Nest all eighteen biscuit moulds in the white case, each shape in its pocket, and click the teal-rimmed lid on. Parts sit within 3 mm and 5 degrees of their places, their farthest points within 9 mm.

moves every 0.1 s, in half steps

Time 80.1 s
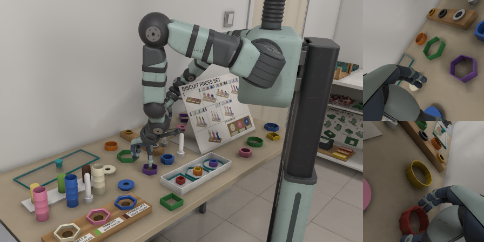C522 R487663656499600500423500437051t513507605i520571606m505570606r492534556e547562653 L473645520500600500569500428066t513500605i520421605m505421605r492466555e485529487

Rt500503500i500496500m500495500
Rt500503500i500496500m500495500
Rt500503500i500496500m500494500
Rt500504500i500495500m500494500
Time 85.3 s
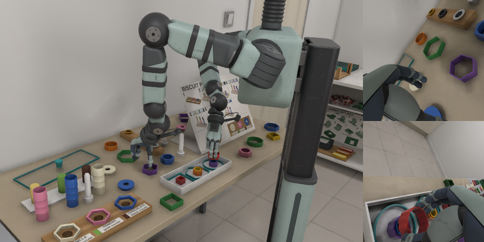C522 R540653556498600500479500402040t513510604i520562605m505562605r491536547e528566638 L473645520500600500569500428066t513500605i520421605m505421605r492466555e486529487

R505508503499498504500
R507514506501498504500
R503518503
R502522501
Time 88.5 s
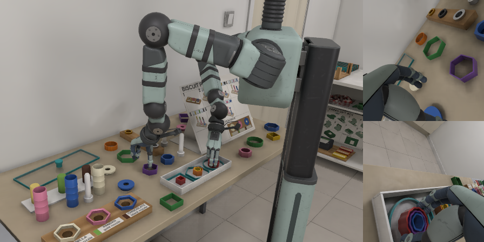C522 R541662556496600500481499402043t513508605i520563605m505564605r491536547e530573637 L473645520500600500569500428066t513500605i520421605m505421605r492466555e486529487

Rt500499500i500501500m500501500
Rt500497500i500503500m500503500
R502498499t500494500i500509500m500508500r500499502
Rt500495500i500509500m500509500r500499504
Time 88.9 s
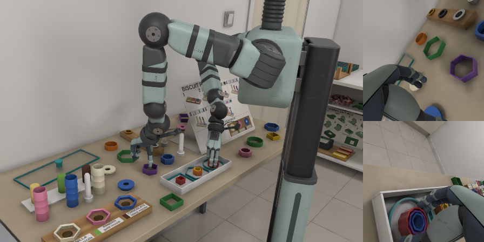C522 R541662556497600500481499402052t513504605i520569605m505569606r492536548e529573637 L473645520500600500569500428066t513500605i520421605m505421605r492466555e486529487

R502492499500502500500t499498500r500499504
R502482499t499501500r500499505
R502468501500502500500t499502500r500499504
R498458501r500499504
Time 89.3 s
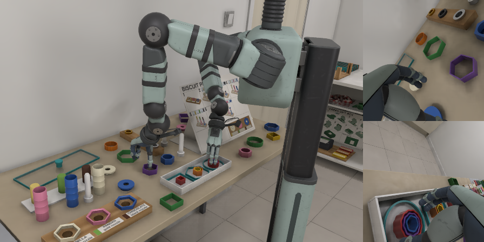C522 R541657556497600500480499402057t512504605i520573605m505573606r492534554e529571638 L473645520500600500569500428066t513500605i520421605m505421605r492466555e486529487

R477454500500508500500
R452456500500516500500
R424466498500524500500
R403476499501530498500e476456487
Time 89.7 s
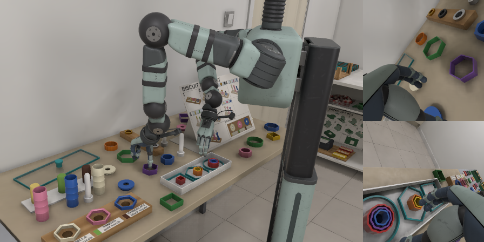C522 R529649556497600500467499406056t512505605i520573605m505574605r492534555e526561638 L473645520500600500569500428066t513500605i520421605m505421605r492466555e486529487

R397486499501534498500
R399490499500538500500
R405494499500538500500
R409496500500538500500
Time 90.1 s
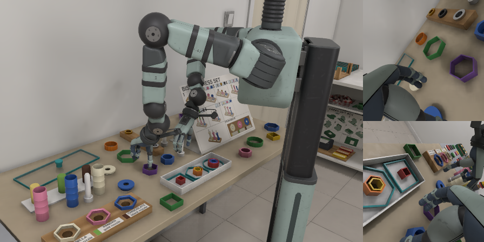C522 R507647557498600501443500418056t512505605i520573605m505574605r492534555e521556634 L473645520500600500569500428066t513500605i520421605m505421605r492466555e486529487

R413498499498538499500
R415500500498538499500e483500479
R417500502501538498500e482500476
R420498503501540498500
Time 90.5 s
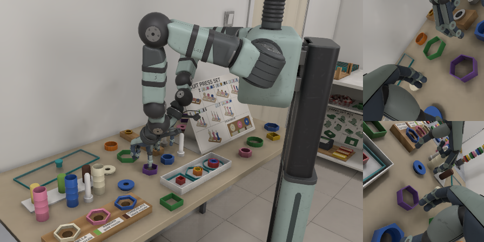C522 R489648557499600502423500437056t512505605i520573605m505574605r492534555e517555629 L473645520500600500569500428066t513500605i520421605m505421605r492466555e485529487

R422498506500540500500
R421500508500538500500
R420498512498538499500
R421498516498538499500e486510474
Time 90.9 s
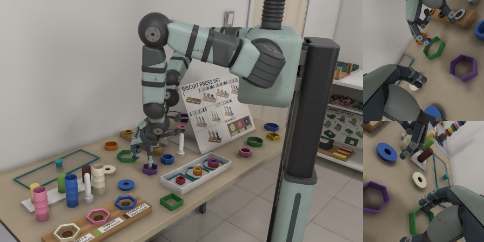C522 R472648559500600501408500461056t512505605i520573605m505574605r492534555e513555622 L473645520500600500569500428066t513500605i520421605m505421605r492466555e485529487

R420498522500538500500e488514476
R420498528500538500500
R420498534500538500500
R421498545499538502500
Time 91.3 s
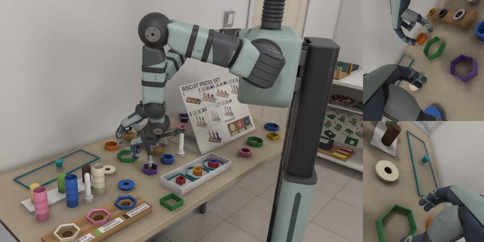C522 R454648566500600501401500488056t512505605i520573605m505574605r492534555e511557616 L473645520500600500569500428066t513500605i520421605m505421605r492466555e485529487

R424500560499538502500
R425502571500536500500
R431508572500532500500e496526478
R439516564500526500500
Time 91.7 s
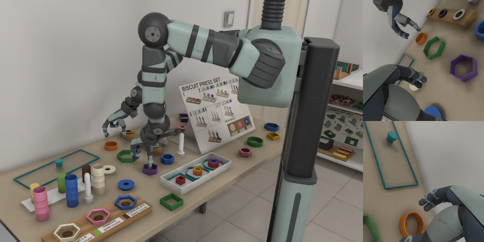C522 R439649580500600500401500513056t512505605i520573605m505574605r492534555e510560612 L473645520500600500569500428066t513500605i520421605m505421605r492466555e485529487

R458524547500518500500
R477524525499512502500
R493518511
hold
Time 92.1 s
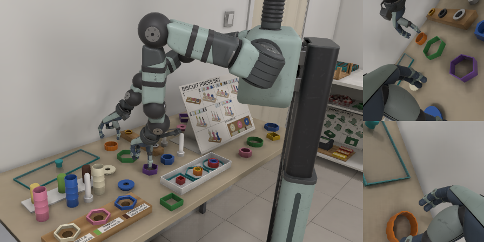C522 R434654585500600500402500520056t512505605i520573605m505574605r492534555e509565608 L473645520500600500569500428066t513500605i520421605m505421605r492466555e486529487

hold
hold
hold
R505514503t500498500i500503500m500503500
R508528508t500495500i500506500m500505500
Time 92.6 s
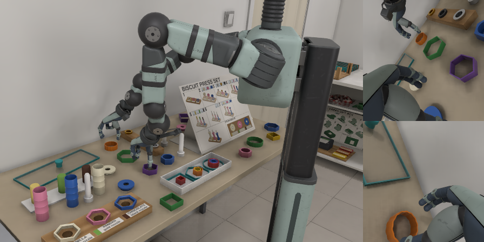C522 R434655585500600500402500520057t512504605i520574605m505574606r492534555e509566608 L473645520500600500569500428066t513500605i520421605m505421605r492466555e486529487

R509534506i500505500
R503530503
R502524499
R502514499
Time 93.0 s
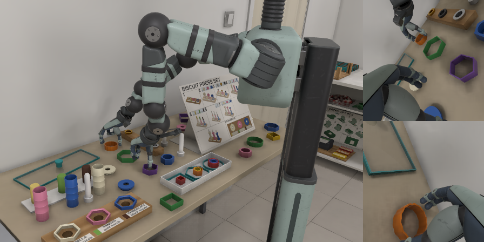C522 R434662586500600500402500520066t512500605i520578605m505578605r492534555e510571605 L473645520500600500569500428066t513500605i520421605m505421605r492466555e486529487

R504506499
hold
R502498501
hold
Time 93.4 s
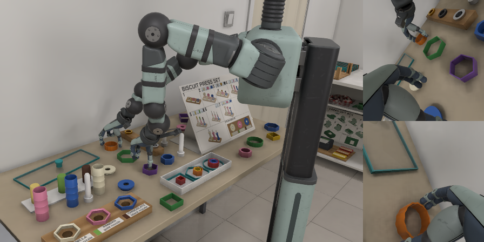C522 R434663586500600500402500520066t512500605i520579605m505578605r492534555e510571605 L473645520500600500569500428066t513500605i520421605m505421605r492466555e486529487

hold
Ri500499500m500499500
Rt500504500i500495500m500495500
hold
Ri500495500m500495500
Rt500503500i500495500m500495500
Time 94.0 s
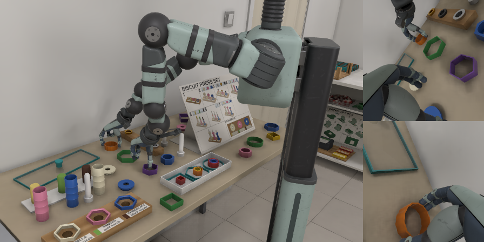C522 R434663586500600500402500520058t512503605i520574605m505574606r492534555e510571605 L473645520500600500569500428066t513500605i520421605m505421605r492466555e486529487

Rt500503500i500495500m500495500
Rt500503500i500495500m500495500
Rt500503500i500495500m500495500
Rt500499500i500500499m500499500
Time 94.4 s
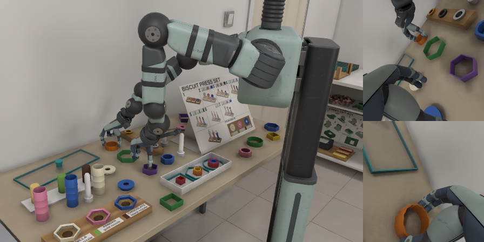C522 R434663586500600500402500520052t512504605i520568605m505568606r492534555e510571605 L473645520500600500569500428066t513500605i520421605m505421605r492466555e486529487

Rt500505500i500499500m500498499
Rt501511500i500497500m500497499r500500498
Rt501513500i500495500m500495499
Rr500500497
Rt500512499i499493499m500493499
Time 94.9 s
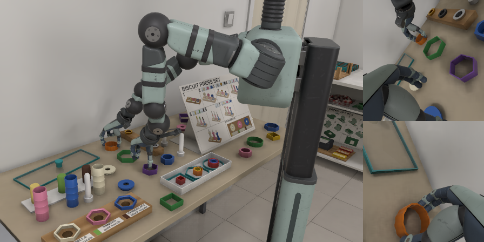C522 R434663586500600500402500520050t513506605i520568605m505569605r492534553e510571605 L473645520500600500569500428066t513500605i520421605m505421605r492466555e486529487

Rt500511499r500500498
Rr500500498
Rt500512499r500500498
hold
Ri500495500m500495499r500500498
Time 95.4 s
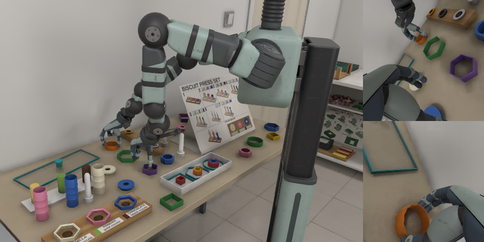C522 R434663586500600500402500520050t512506604i520567605m505568605r492534550e510571605 L473645520500600500569500428066t513500605i520421605m505421605r492466555e486529487

R504498501
hold
Rm500494499r500501498
hold
hold
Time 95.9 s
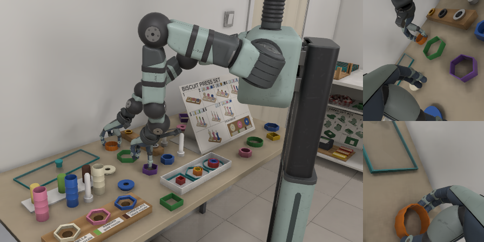C522 R435663586500600500402500520050t512506604i520568605m505568605r492535548e510571605 L473645520500600500569500428066t513500605i520421605m505421605r492466555e486529487

R504488501
R504478499t501512500r500501499
R507460496500496500500
R516448488500492500500
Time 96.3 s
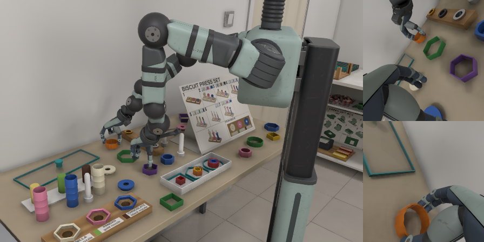C522 R435660586500600500402500520050t512506604i520568605m505568605r492536547e510568607 L473645520500600500569500428066t513500605i520421605m505421605r492466555e486529487

R534440468500486500500
R554446446500482500500e505462535
R568464431500478500500
R578482426500474500500
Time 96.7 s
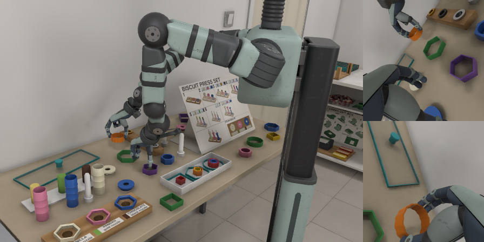C522 R444648576499600500400499507050t513506605i520568605m505568605r492536546e510560615 L473645520500600500569500428066t513500605i520421605m505421605r492466555e485529487

R587494430500470500500
R591498440498470499500
R597500454498468499500e512498526
R603500464498468499500e514500531
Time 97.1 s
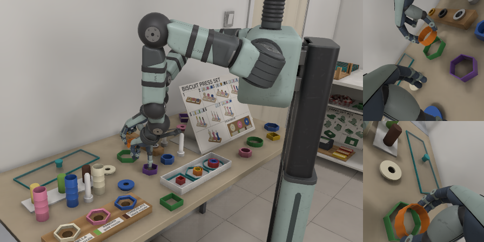C522 R463647563499600499401499485050t513506605i520568605m505568605r492536546e512557619 L473645519500600500569500428066t513500605i520421605m505421605r492466555e485529487

R609500474500466500500e514494531
R609498480500466500500e516494531
R609500488500466500500e521500537
R610500492498466499500e524502540
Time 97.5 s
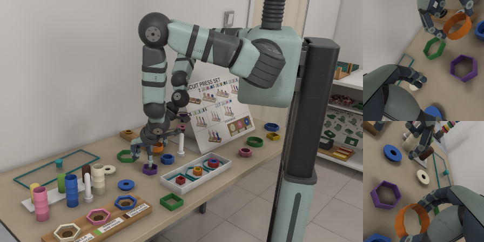C522 R486647558500600499408499461050t513506605i520568605m505568605r492536546e516557626 L473645520500600500569500428066t513500605i520421605m505421605r492466555e486529487

R611500497498466499500e529508539
R611500497498468499500e529512539
R610502499500468500500e532522536
R608502498500470500500e534528534
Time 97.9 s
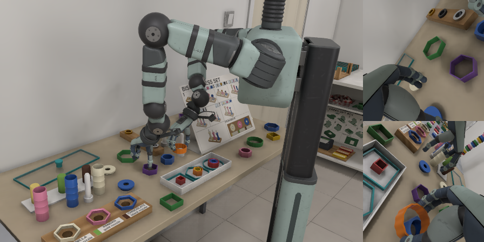C522 R509648558500600498420499440050t513506605i520568605m505568605r492536546e522559634 L473645520500600500569500428066t513500605i520421605m505421605r492466555e486529487

R610504499500472500500e542540536
R608508498500474500500e549552534
R601512501500478500500e558562530
R589518499499482502500
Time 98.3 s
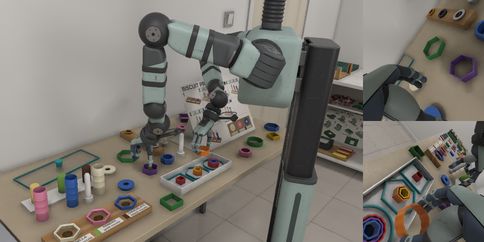C522 R528649557501600498431500428050t513506605i520568605m505568605r492536546e532570641 L473645520500600500569500428066t513500605i520421605m505421605r492466555e486529487

R566524499499488502500
R540526498499492502500
R517516498
R504506499500498500500
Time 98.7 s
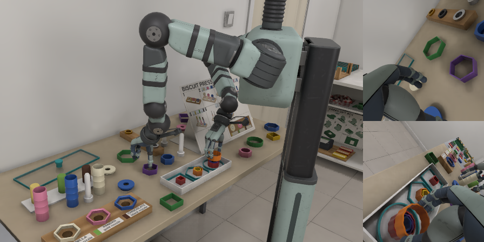C522 R541653557501600498437499423050t513506605i520568605m505568605r492536546e540579642 L473645520500600500569500428066t513500605i520421605m505421605r492466555e486529487

hold
hold
hold
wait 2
R503500497
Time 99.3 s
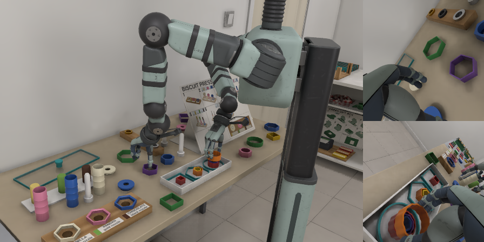C522 R540654557501600498437499422050t513506605i520568605m505568605r492536546e539579642 L473645520500600500569500428066t513500605i520421605m505421605r492466555e486529487

Rt502512499i499494499
hold
hold
R501502498502498501500
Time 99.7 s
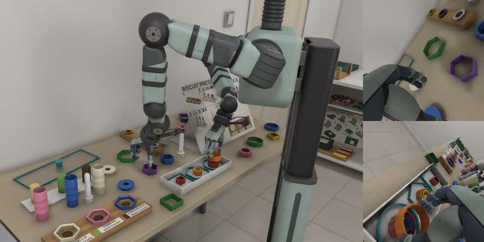C522 R540654557501600498437499422050t514506604i520568605m505568605r492536546e539579642 L473645520500600500569500428066t513500605i520421605m505421605r492466555e486529487

R501506496504498499500
R501510496t499512500
R503512497
R502518499
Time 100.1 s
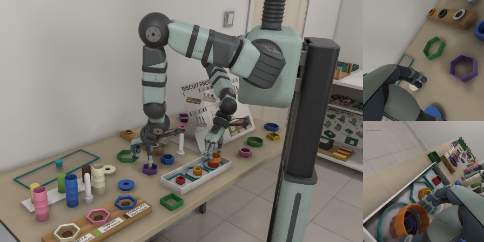C522 R540656557502600500438501422050t513506605i520568605m505568605r492536546e538580640 L473645520500600500569500428066t513500605i520421605m505421605r492466555e486529487

R502522499
R504522499
R502518499
R502512501
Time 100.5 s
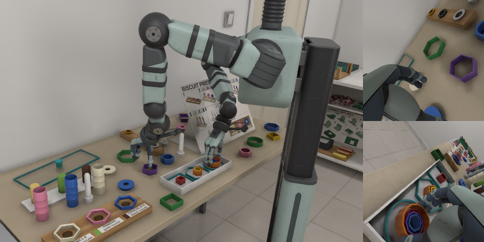C522 R540660556502600500438501422050t513506605i520568605m505568605r492536546e538582639 L473645520500600500569500428066t513500605i520421605m505421605r492466555e486529487

R502508501
hold
hold
hold
R502500499t500506500i499497500m500497500
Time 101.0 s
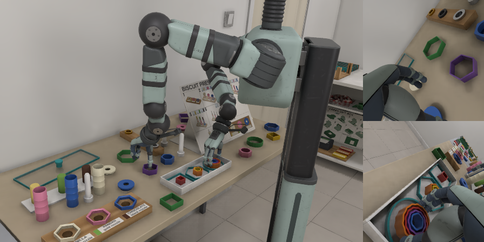C522 R540661557502600500438501422050t512506605i520568605m505568605r492536546e538582639 L473645520500600500569500428066t513500605i520421605m505421605r492466555e486529487

R502502499t499500500i500499500m500499500
Rt500499500i500501500m500501500
hold
Rt501500500i500501500m500501500
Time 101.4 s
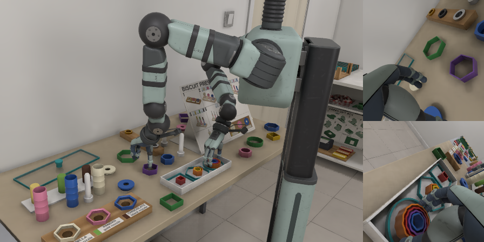C522 R540662557502600500438501422053t512504605i520569605m505569605r492536546e538583639 L473645520500600500569500428066t513500605i520421605m505421605r492466555e486529487

Rt500499500i500502500m500502500
Rt500495500i500505500m500505500
Rt500493500i500509500m500509500r500499504
R502490499t500496500m500507500r500497505
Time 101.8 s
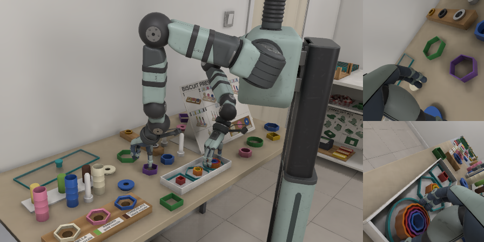C522 R540662557502600500438501422065t512498605i520576605m505576606r492535548e538583639 L473645520500600500569500428066t513500605i520421605m505421605r492466555e486529487

R502478499t500499500r500497506
R502466501t500502500r500499505
R498458501t500502500r500501504
R482448505
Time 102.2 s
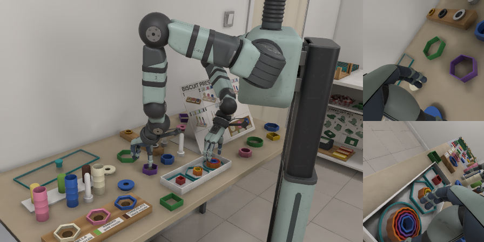C522 R540654557502600500438501422066t513500605i520578605m505578605r492534554e537579640 L473645520500600500569500428066t513500605i520421605m505421605r492466555e486529487

R461442512e469418514
R436444522500498500500r500500501
R417450531
R407456537
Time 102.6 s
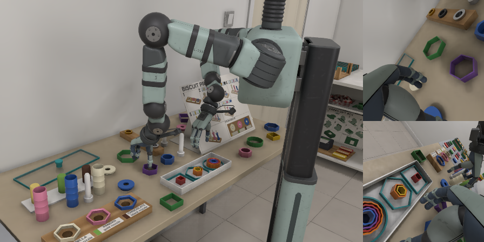C522 R527644561501600499439500421066t513500605i520578605m505578605r492534555e530559642 L473645520500600500569500428066t513500605i520421605m505421605r492466555e485529487

R403460536
R401464535501502498500
R399466537501504498500e502438499
R399466537502506501500
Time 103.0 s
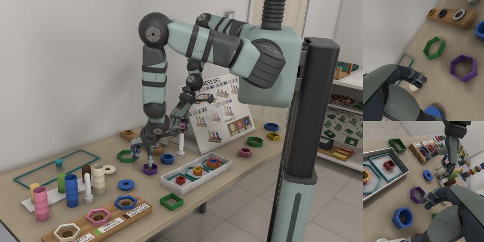C522 R503636570502600500437501423066t513500605i520578605m505578605r492534556e529541642 L473645520500600500569500428066t513500605i520421605m505421605r492466555e485529487

R399466537501506502500
R399468535499508502500
R399468535500510500500
R399468537500510500500
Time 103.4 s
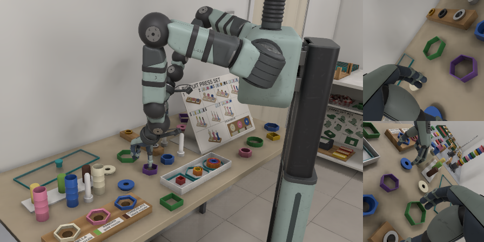C522 R482629578502600500432501427066t513500605i520578605m505578605r492534556e528534639 L473645520500600500569500428066t513500605i520421605m505421605r492466555e486529487

R401466537501510502500
R402466540501510502500e482496481
R406466543499510502500e484500483
R413466555499510502500e487500486
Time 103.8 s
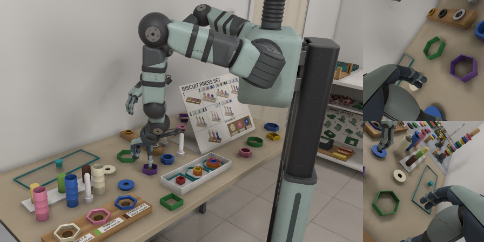C522 R461622587501600499427500432066t513500605i520578605m505578605r492534556e525532636 L473645520500600500569500428066t513500605i520421605m505421605r492466555e486529487

R427466569502510501500e492502492
R458468588502510501500
R492474599499510502500
R529482599499510502500
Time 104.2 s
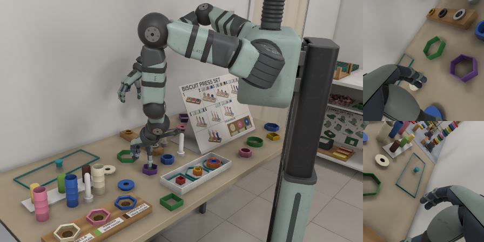C522 R453617606500600500422500437066t513500605i520578605m505578605r492534556e528531638 L473645520500600500569500428066t513500605i520421605m505421605r492466555e486529487

R557492594501508502500
R572506586502508501500
R574524580500506500500
R566548570500504500500
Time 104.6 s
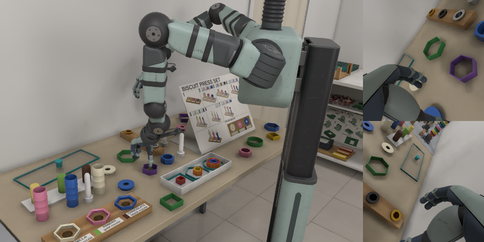C522 R468620624500600500419500441066t513500605i520578605m505578605r492534556e542530649 L473645520500600500569500428066t513500605i520421605m505421605r492466555e486529487

R557572559
R540590542
R528600528e492562506
R517602513
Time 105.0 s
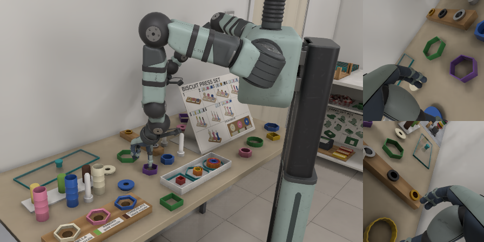C522 R475639632500600500419500442066t513500605i520578605m505578605r492534556e545540653 L473645520500600500569500428066t513500605i520421605m505421605r492466555e486529487

R511594507
R506574500
R503550497
R501524496
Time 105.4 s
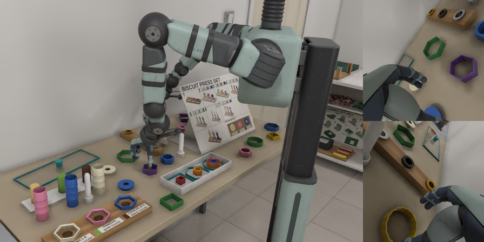C522 R476654633500600500419500441066t513500605i520578605m505578605r492534556e541551651 L473645520500600500569500428066t513500605i520421605m505421605r492466555e485529487

R501506498
hold
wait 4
R501496498
hold
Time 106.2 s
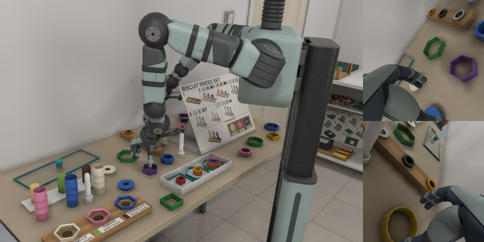C522 R476654633500600500419500442066t513500605i520578605m505578605r492534556e540552651 L473645520500600500569500428066t513500605i520421605m505421605r492466555e485529487

hold
hold
R505514497t500496500i500504500m500504500
R507528498500502500500t500495500i500505500m500506500
R507534498
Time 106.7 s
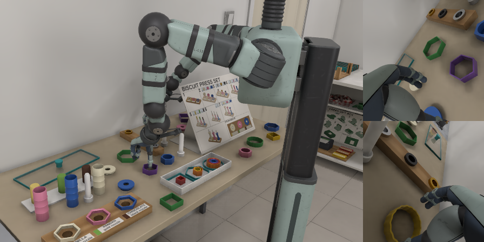C522 R477657633500600500419500442072t512497605i520582605m505581606r492534556e540554650 L473645520500600500569500428066t513500605i520421605m505421605r492466555e485529487

R502532499
R501524498
R502516499
hold
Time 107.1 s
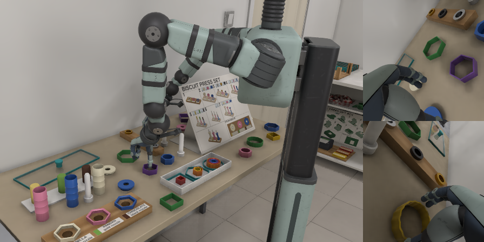C522 R477662633500600500418500442076t513495605i520583605m505584605r492534556e538558648 L473645520500600500569500428066t513500605i520421605m505421605r492466555e485529487

hold
hold
Rt500503500i500495500m500497500
Rt500504500i500494500m500496500
Rt500504500i500494500m500496500
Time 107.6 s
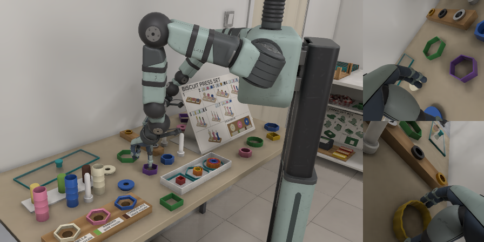C522 R477663633500600500418500442071t513498605i520579605m505582605r492534556e538558648 L473645520500600500569500428066t513500605i520421605m505421605r492466555e485529487

Rt500504500i500494500m500495500
Rt500504500i500494501m500495500
Ri500494501m500495500
Rt500498500i500499500m500495500
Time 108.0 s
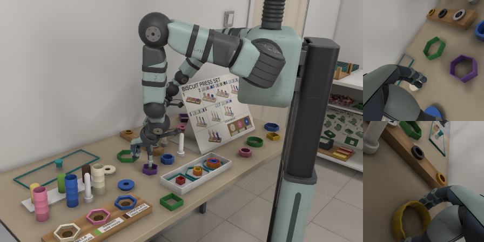C522 R477663633500600500418500442062t513501605i520574606m505576605r492534556e538558648 L473645520500600500569500428066t513500605i520421605m505421605r492466555e485529487

Ri500501500m500495500
Rt500499500m500495500
Rt500504501i500499500m501500500
Rt500509501i499496500m500499500r500500499
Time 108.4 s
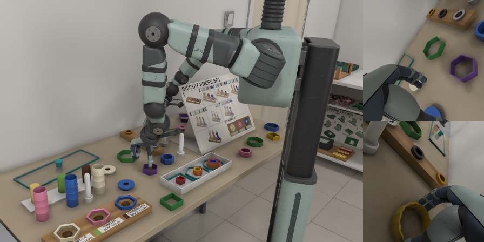C522 R477663633500600500418500442063t513498605i520574606m505573606r492534556e538558648 L473645520500600500569500428066t513500605i520421605m505421605r492466555e485529487

Rt500514501i499494500m500497499r500500497
Rm500494499
Ri500495500
Rt500510500r500500498
Rr500500498
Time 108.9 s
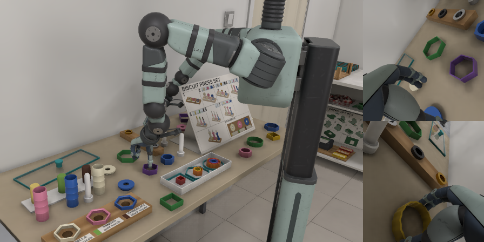C522 R477663633500600500418500442060t513501605i520573606m505574605r492534552e538558648 L473645520500600500569500428066t513500605i520421605m505421605r492466555e485529487

Rr500500498
R501494498
R501486498r500500498
R503472497499498502500
